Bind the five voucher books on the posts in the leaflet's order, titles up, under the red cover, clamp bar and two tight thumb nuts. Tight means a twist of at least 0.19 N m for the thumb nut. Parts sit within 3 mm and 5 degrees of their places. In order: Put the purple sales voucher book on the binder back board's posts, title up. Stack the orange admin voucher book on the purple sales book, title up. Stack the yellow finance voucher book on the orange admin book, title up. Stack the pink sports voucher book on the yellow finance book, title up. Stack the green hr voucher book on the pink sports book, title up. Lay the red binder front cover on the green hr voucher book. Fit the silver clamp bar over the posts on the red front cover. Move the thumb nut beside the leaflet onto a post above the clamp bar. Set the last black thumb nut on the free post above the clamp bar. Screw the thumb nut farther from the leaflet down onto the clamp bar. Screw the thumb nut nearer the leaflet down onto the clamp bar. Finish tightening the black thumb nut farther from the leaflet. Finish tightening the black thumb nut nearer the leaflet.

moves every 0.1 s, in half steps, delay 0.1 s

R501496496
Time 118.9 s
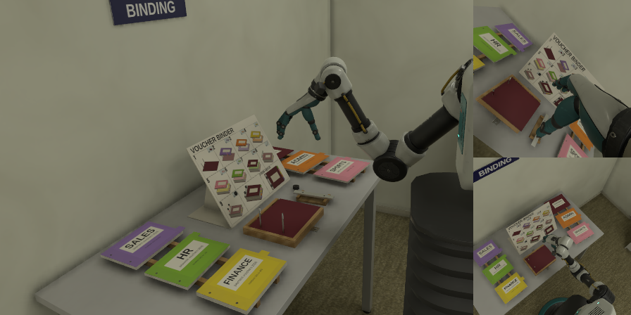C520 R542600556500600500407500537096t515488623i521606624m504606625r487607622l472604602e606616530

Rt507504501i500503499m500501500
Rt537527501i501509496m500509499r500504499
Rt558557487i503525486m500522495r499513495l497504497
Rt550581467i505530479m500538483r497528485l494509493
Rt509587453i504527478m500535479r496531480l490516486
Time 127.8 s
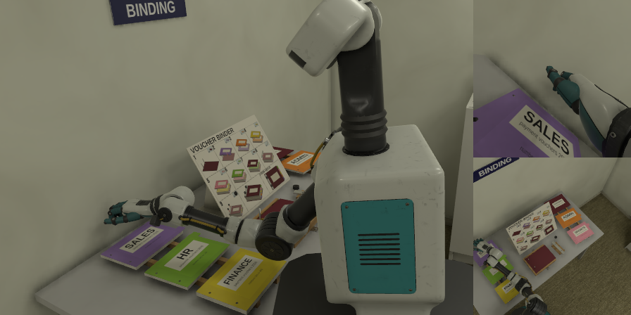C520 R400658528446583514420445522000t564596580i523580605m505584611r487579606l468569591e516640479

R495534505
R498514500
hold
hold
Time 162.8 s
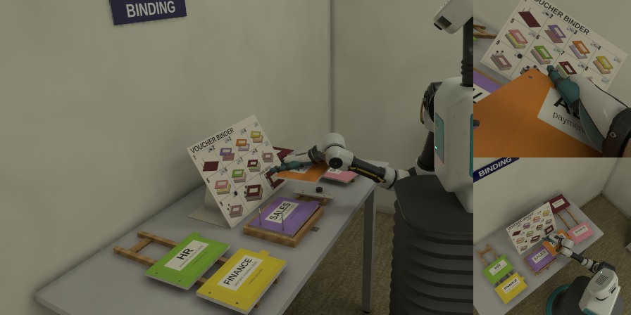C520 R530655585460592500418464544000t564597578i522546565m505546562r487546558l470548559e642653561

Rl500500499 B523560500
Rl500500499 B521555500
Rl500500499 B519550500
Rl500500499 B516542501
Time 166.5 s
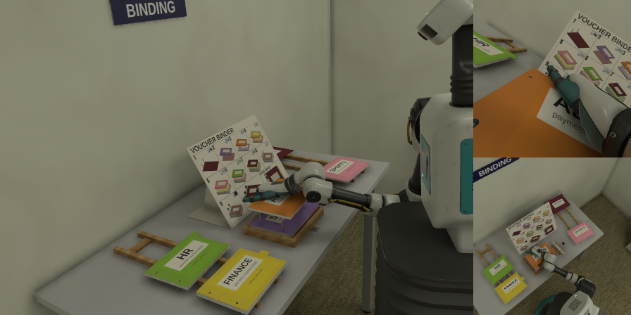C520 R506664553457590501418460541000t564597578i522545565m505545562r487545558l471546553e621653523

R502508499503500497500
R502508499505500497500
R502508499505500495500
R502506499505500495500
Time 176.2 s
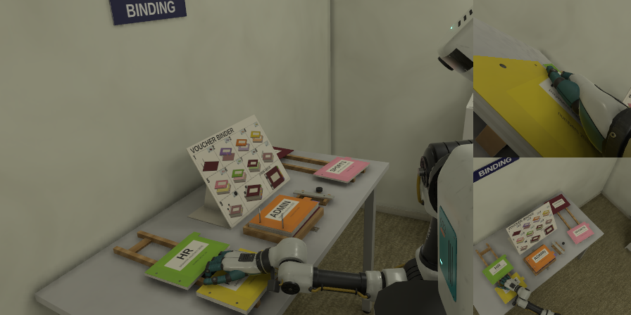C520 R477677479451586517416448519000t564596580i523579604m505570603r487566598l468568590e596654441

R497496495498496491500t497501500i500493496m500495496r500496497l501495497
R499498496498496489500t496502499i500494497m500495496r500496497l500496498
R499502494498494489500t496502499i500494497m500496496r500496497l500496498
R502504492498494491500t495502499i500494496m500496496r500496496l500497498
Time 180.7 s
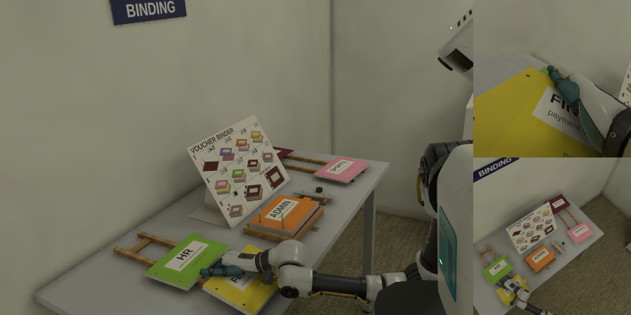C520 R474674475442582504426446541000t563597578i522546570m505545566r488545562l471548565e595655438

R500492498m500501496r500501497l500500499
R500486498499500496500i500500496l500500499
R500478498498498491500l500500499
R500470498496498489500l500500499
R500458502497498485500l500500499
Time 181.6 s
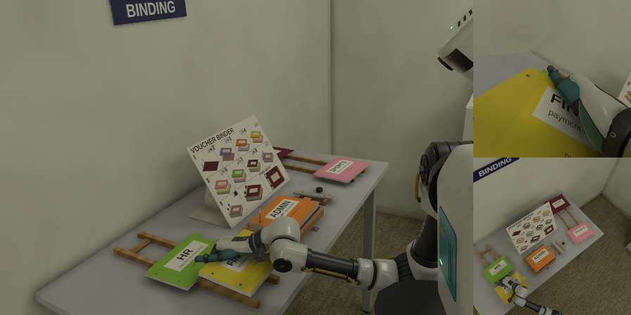C520 R474663478454589500419458541000t563597578i522545570m505545566r488545561l471548562e590652447

R490462586498500491500l500500499
R493468572498500491500l500500499
R494474550l500500499
R498484524l500500499
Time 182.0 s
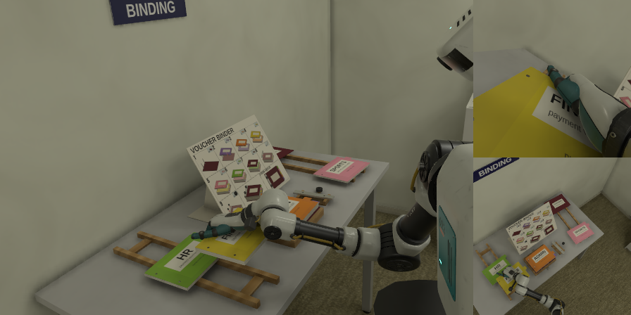C520 R472656494459591498416464540000t563597578i522545570m505545566r488545561l471548561e586643464

R500490508l500500499
R502492500500500498500l500500499
Rl500500499
Rl500500499
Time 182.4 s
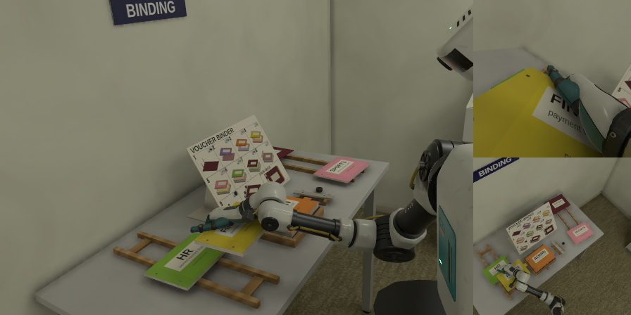C520 R471654498460592498416464540000t563597578i522545570m505545566r488545561l471548560e586641467

Rl500500499
B499497500
Rl500500499 B497491500
Rr500501497 B494485500
B491478500
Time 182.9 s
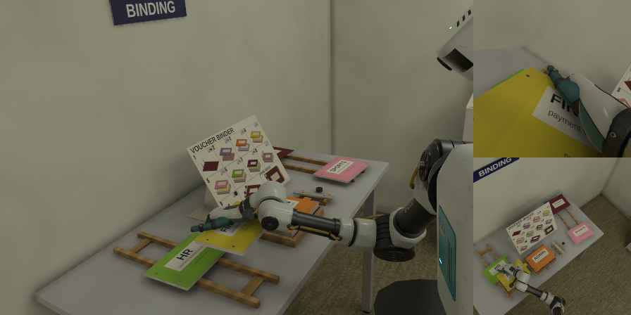C520 R472654499460592498416464540000t563597578i522545570m505545566r488545561l471548559e587641469

Rl500500499 B489473500
Rm500501496 B487468500
B486464500
Rl500500499 B485461500
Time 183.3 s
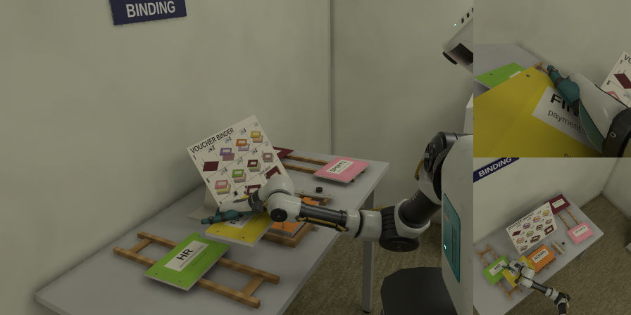C520 R479655509460592498416464540000t563597578i522545570m505545566r488545561l471548558e593641479

B483458501
B483457501
B483456500
B483457500
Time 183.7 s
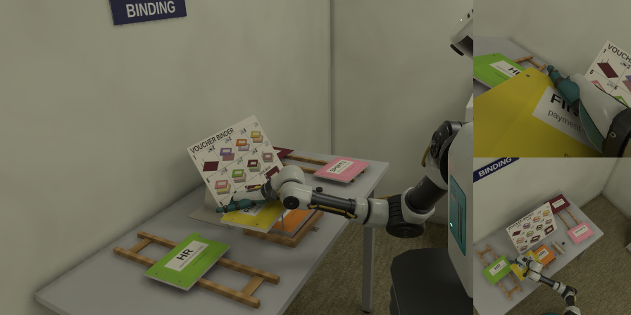C520 R489654525460592498416464540000t563597578i522545570m505545566r488545561l471548558e603641494

Rl500500499 B483458500
B484460500
B486464500
B488468500
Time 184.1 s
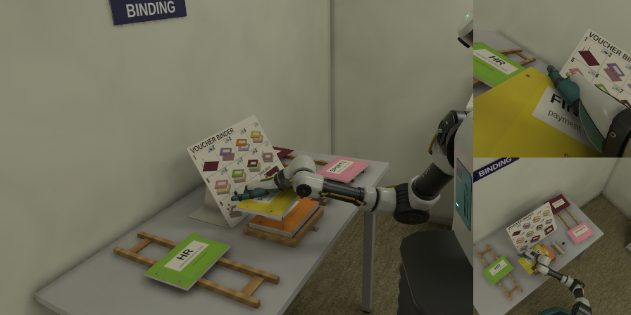C520 R499654541460592498416464540000t563597578i522545570m505545566r488545561l471547558e614641510

B489473500
B491478500
B494485500
B496490500
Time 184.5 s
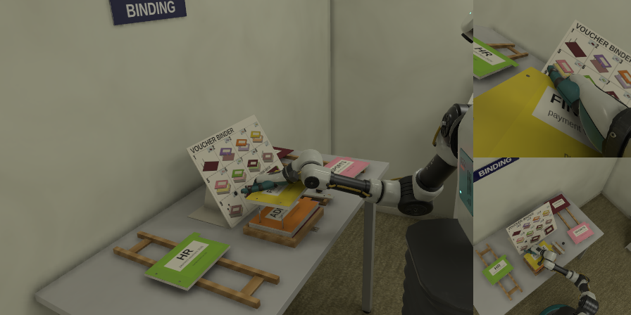C520 R506654552460592498416464540000t563597578i522545570m505545566r488545561l471547558e620641521

hold
hold
hold
hold
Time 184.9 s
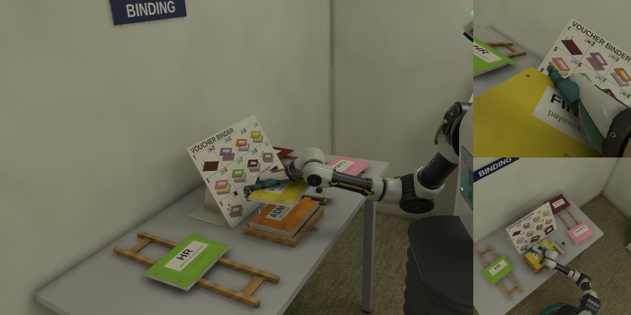C520 R508654554460592498416464540000t563597578i522545570m505545566r488545561l471547558e622641523

hold
hold
R500498498
R501502496500502500500
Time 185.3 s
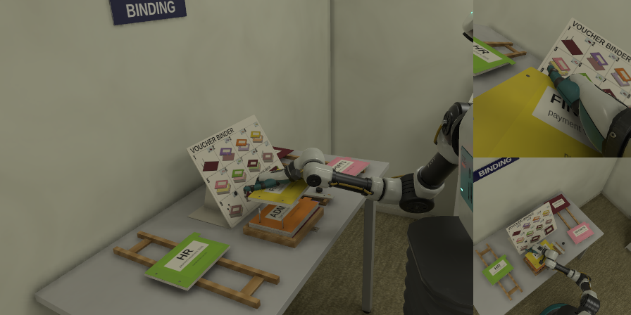C520 R508654554460592498416464540000t563597578i522545570m505545566r488545561l471547558e622641523

R501504494
R501506496502502500500
R499506496502502500500
R501508496502502500500
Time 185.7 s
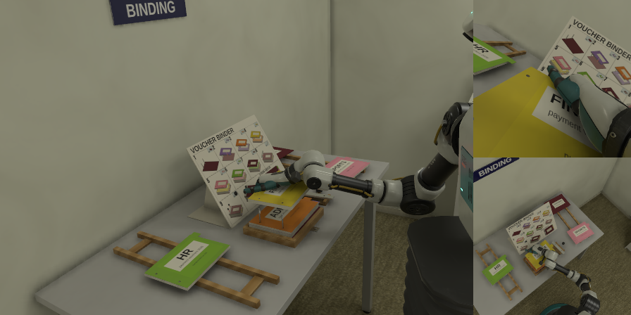C520 R508656554459591499416463541000t563597578i522545570m505545566r488545561l471547558e622642522

R501506496501502502500
R501506496
R500506498
R502504499
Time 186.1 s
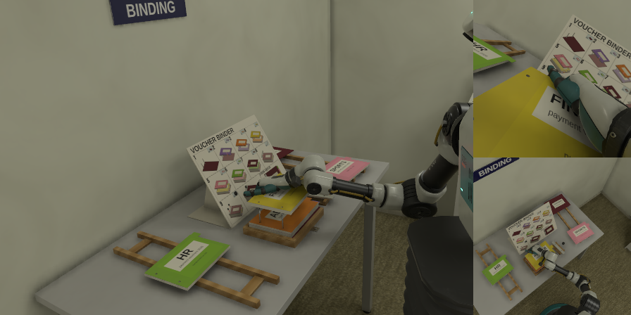C520 R507659553458591500418462542000t563597578i522545570m505545566r488545561l471547558e622644520

R502504499
R502504499
R500504498
R502504499r500501497
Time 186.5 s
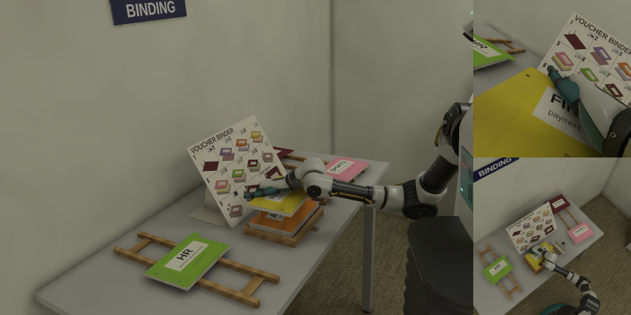C520 R507661553458591500418461542000t563597578i522545570m505545565r488545561l471547558e622644519

R502508499m500501496
R502510499i500500496
R502510499503500497500
R502506499503500497500
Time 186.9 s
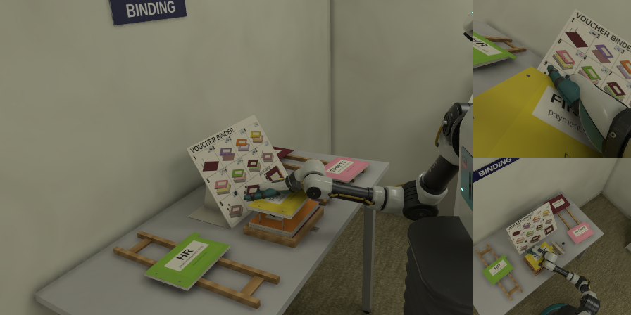C520 R507663553458591500418462542000t563597578i522545569m505545565r488545561l471547558e622645518

R502506499503500497500
R502504499503500497500
R502504500
R502504500503500497500
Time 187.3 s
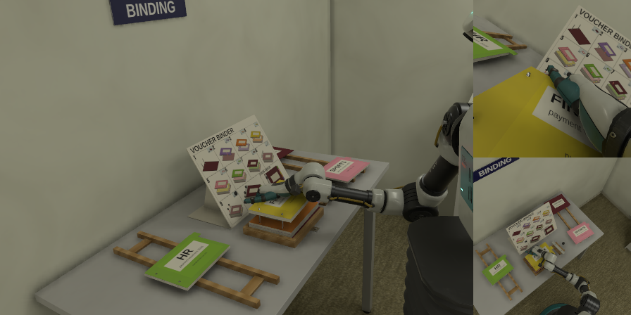C520 R507665553459591502417462541000t563597578i522545569m505545565r488545561l471547558e622645517

R502504499r500501497
R502496499500500498500
hold
hold
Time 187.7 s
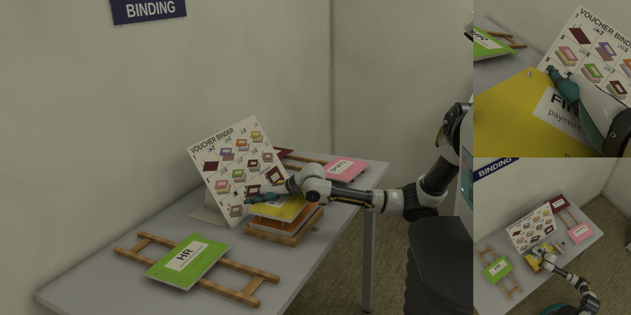C520 R507666553460592502417463541000t563597578i522544569m505545565r488545561l471547558e622646517

hold
R502492499500500500500
hold
R502494499500500500500
Ri500502504m500501506r500500506l500501503
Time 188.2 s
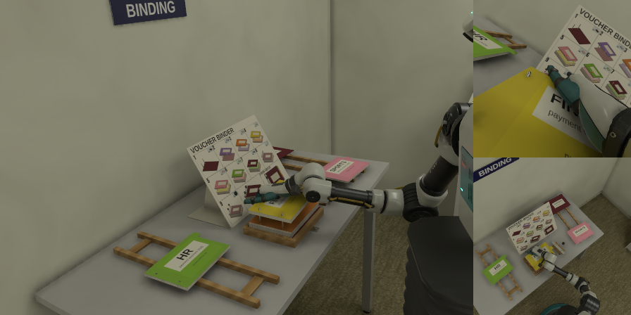C520 R507665554459591502417462541000t563597578i522544569m505545565r488545561l471547558e622646517

Ri500509516m500509523r500504520l500502515
Ri501516520m500517531r500513528l500504518
R500494498i502516518m500517524r500513523l499509519
Ri501509510m500510511l499509512
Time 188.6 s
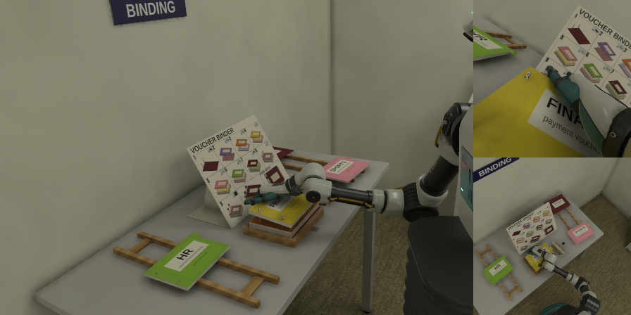C520 R507665554459591502417462541000t564596580i522552584m505552587r488548580l471548572e622645517

Ri500505505m500507504r500506506l499507507
Rm500504502
Ri500502500r500503502l500499499
Rl500497497
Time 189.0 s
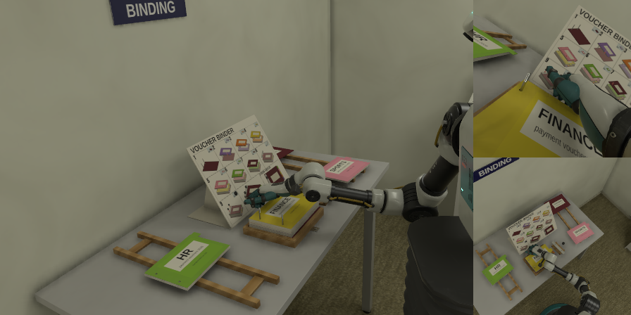C520 R507665554459591502417462541000t564596580i523563595m505565599r488559594l470558584e622645517

R500496498
R498496500
hold
R498494500
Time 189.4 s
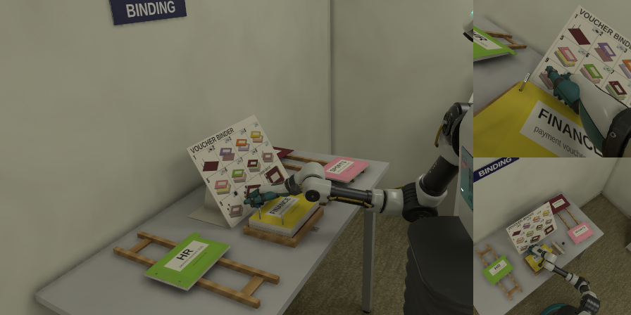C520 R507665554459591502417462541000t564596580i523564594m505565599r488561594l470555581e621645517

R498494500
R498494500
R498496500
R498494500
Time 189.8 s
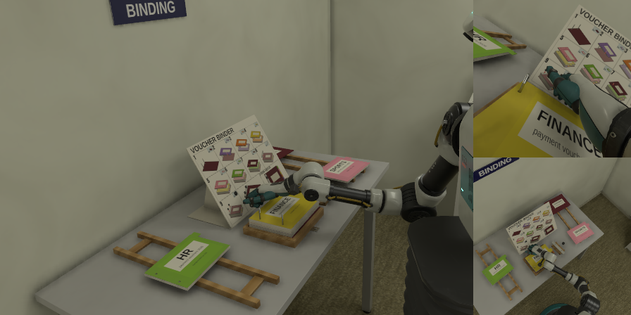C520 R506665554460591502417462541000t564596580i523564594m505565599r488561594l470555581e621645517

R498494501
R498494501
R498496500
R498496500
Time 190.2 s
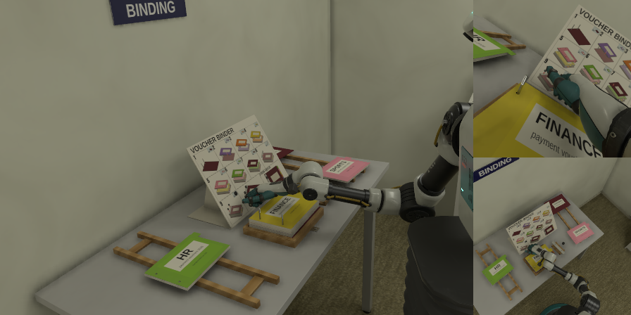C520 R506664555459591502417462541000t564596580i523564594m505565599r488561594l470555581e620645517

R498496500
R498496501
R496496501
R496496501
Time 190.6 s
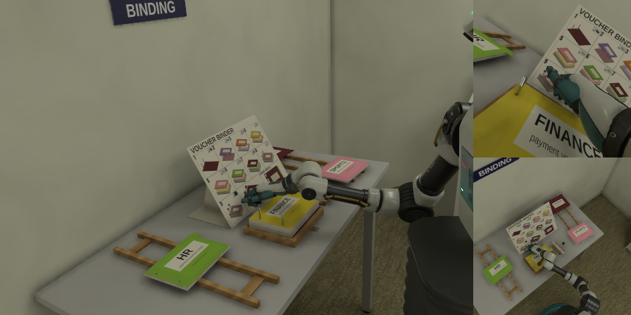C520 R505664555459591502417462541000t564596580i523564594m505565599r488561594l470555581e619645517

R496496499
hold
R500496498
hold
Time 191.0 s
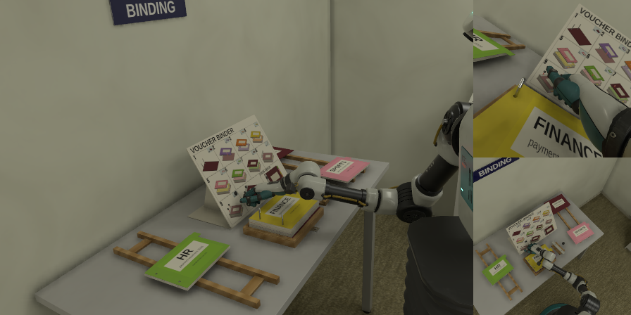C520 R504664556459591502417462541000t564596580i523564594m505565599r488561594l470555581e618645517

hold
R502486499
R503476497501500502500
R513472491509500506500
R526476486517502508500
R538482480522502511500
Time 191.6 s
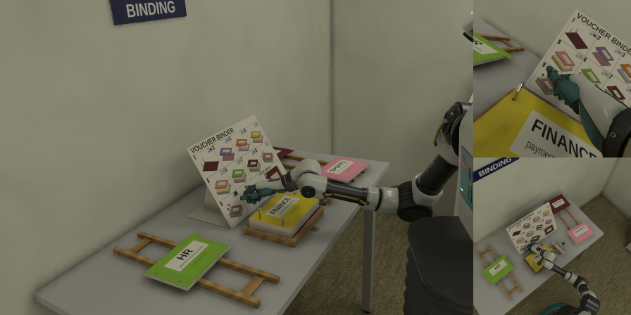C520 R505661555458591504418460541000t564596580i523564594m505565599r488561594l470555581e619645517

R541490477525502514500
R536498480521502513500
R525498483516502510500
hold
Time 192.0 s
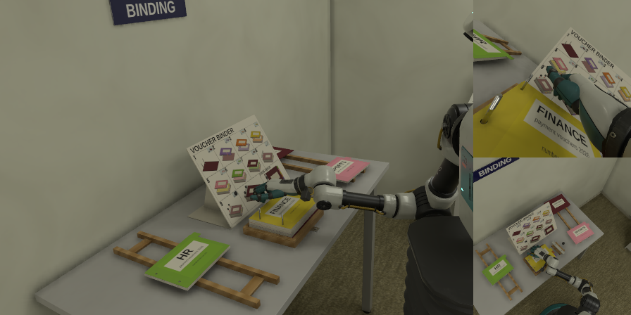C520 R512659552450585519423447535000t564596580i523564594m505565599r488561594l470555581e630647514

R503498495503500503500
hold
hold
hold
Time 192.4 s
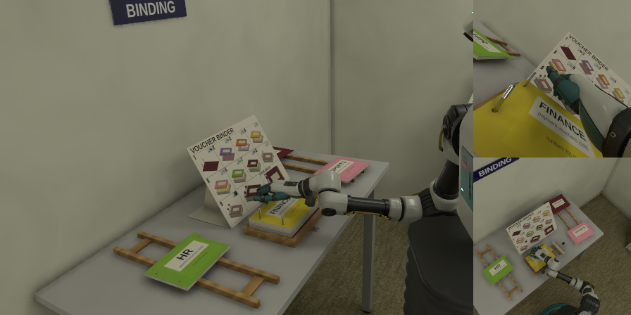C520 R513659551448582522424443533000t564596580i523564594m505565599r488561594l470555581e633648512

B500499500
B498496500
B497492500
B495488500
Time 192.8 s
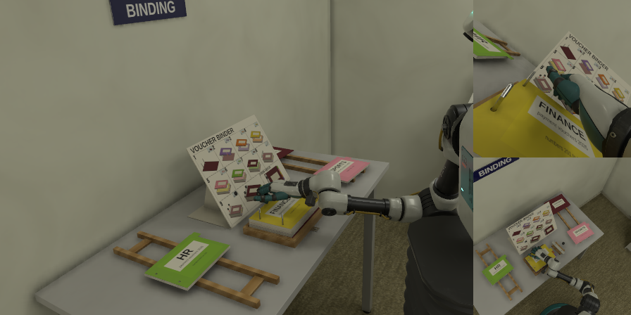C520 R514659552448583522424444533000t564596580i523564594m505565599r488561594l470555581e633648513

R502496500 B493483500
B491479500
B490475500
B488472499
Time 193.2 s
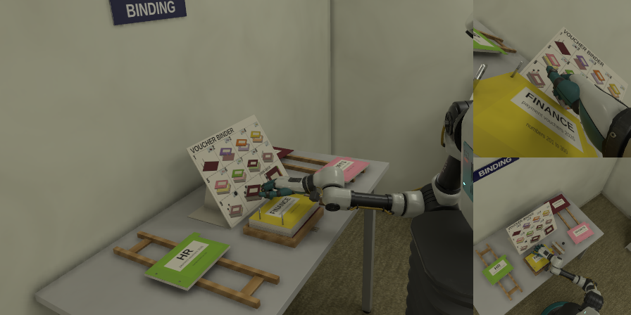C520 R518659559448583522424444533000t564596580i523564594m505565599r488561594l470555581e637648519

B487468499
B486465500
B485463500
B483460500
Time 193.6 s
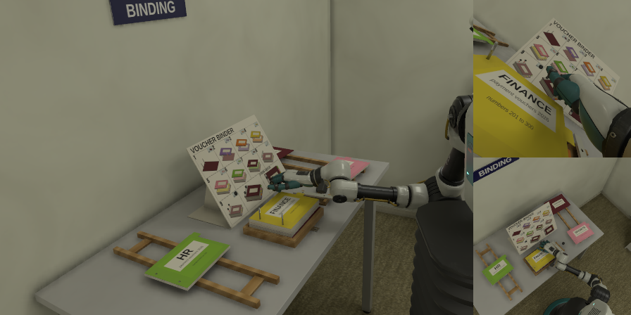C520 R527659572448583522424444533000t564596580i523564594m505565599r488561594l470555581e645648531

B482458500
B482456499
B482455499
B481453500
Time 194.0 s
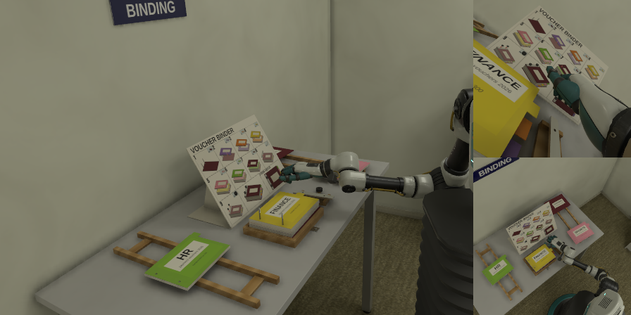C520 R538659588448583523424444533000t564596580i523564594m505565599r488561594l470555581e656648547

B481454500
B481453499
B481454499
B481455500
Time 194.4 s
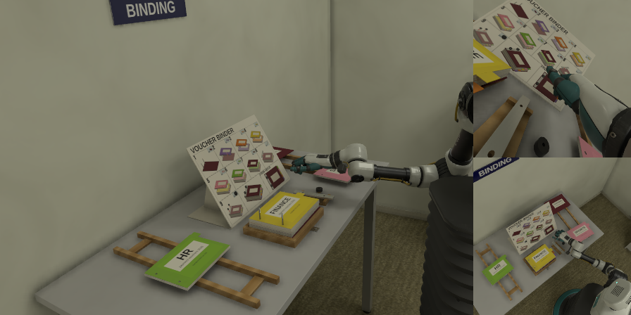C520 R550659606448583522424444533000t564596580i523564594m505565599r488561594l470555581e668648565

B482457500
B482457500
B483460499
B484462499
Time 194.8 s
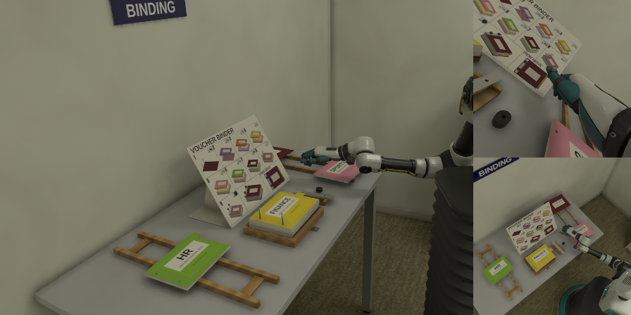C520 R561659623448583522424444533000t564596580i523564594m505565599r488561594l470555581e679648581

B486464500
B487467500
B488471500
B489475500
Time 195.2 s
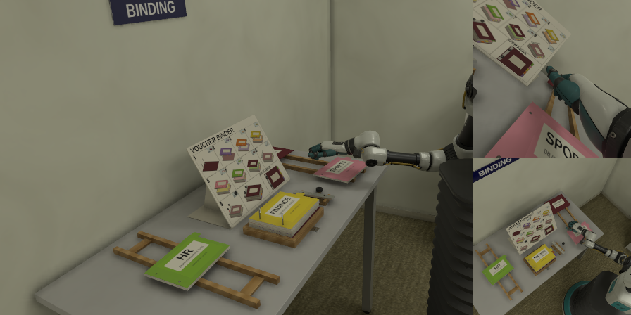C520 R571659636448583523424444533000t564596580i523564594m505565599r488561594l470555581e689648595

B491478500
B493482500
B495486500
B496490500
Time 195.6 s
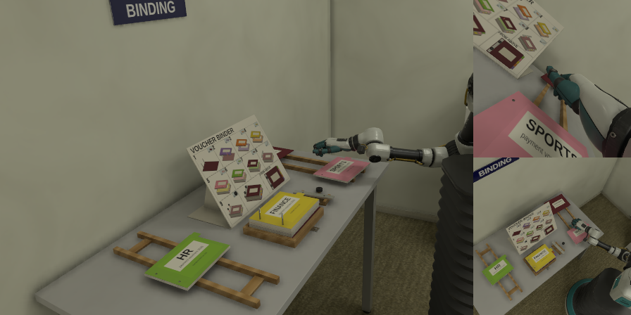C520 R576659644448582523424443533000t564596580i523564594m505565599r488561594l470555581e694648603

hold
hold
hold
hold
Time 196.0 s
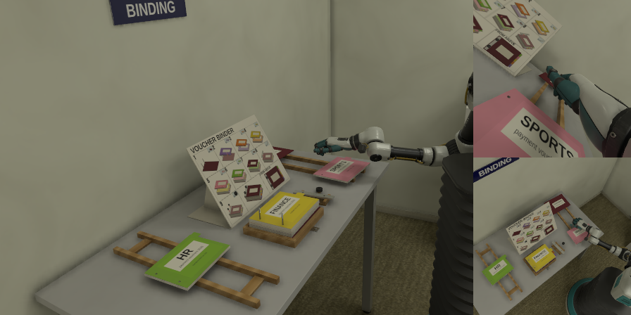C520 R577659645448582523424443533000t564596580i523564594m505565599r488561594l470555581e696648606

hold
hold
hold
hold
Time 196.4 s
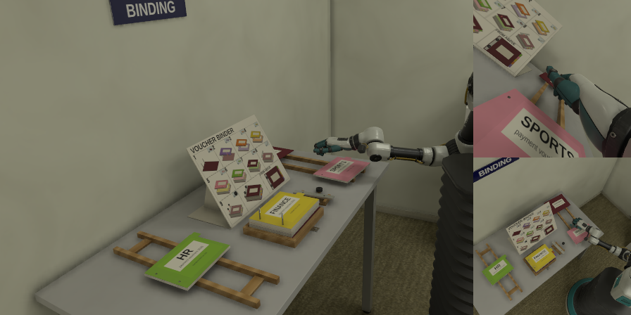C520 R577659646448583523424444533000t564596580i523564594m505565599r488561594l470555581e696648606

hold
R498508500500498498500
R494520501502496499500
R492538500503494497500
R490548500503492495500
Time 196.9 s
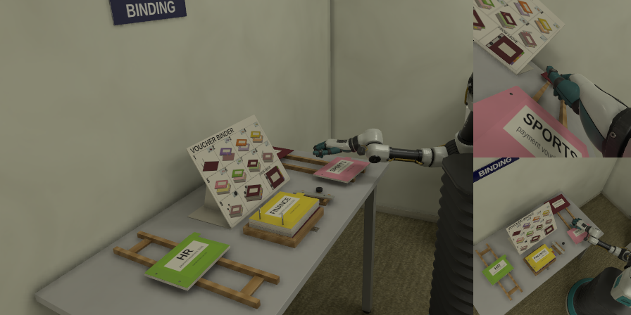C520 R576662646449583522423444531000t564596580i523564594m505565599r488561594l470555581e695648605

R492550500
R496540499502498499500
R503530497502498499500
R505522497502496500500
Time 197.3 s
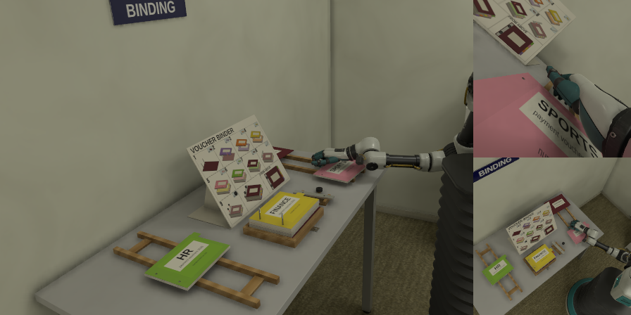C520 R575673646450584522421446528000t564596580i523564594m505565599r488561594l470555581e693650602

R505518497502494500500
R505516495i500499499m500499499r500499499l500499499
R508506492502498499500m500498498r500498498
R511500490t499501500i500498498l501499499
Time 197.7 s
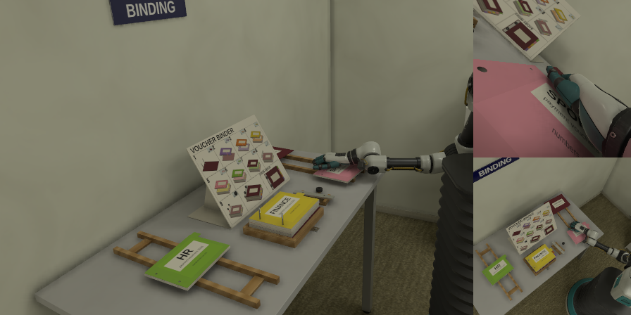C520 R575677645450584522420445525000t564596580i523563594m505565599r488560594l470554581e693651601

R511498488500498500500t497502499i500498498m500498498r500498498l501499498
R511498488t496502499i500498498m500498498r500498498
R511498488500500500500i500498498m500498498r500498498
R509498488t497501499i500498498m500498498r500498498l500499499
